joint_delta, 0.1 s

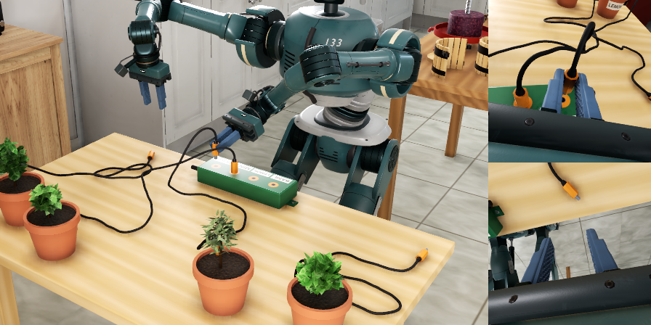R joints 125 66 -120 107 -70 97 -143, 386 -341 932, -17 -1 -98, 0 -100 1, 44. L joints 103 -14 -120 116 28 -93 130, 396 -118 864, 89 -25 -39, -27 -96 -1, 16. Torso joints 287. Base. Camera 1691 837 1613, -74 -50 -44, -56 83 1

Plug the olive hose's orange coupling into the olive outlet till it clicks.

R501499501499501502500500 L479505499498482491491484 T499 B500500500
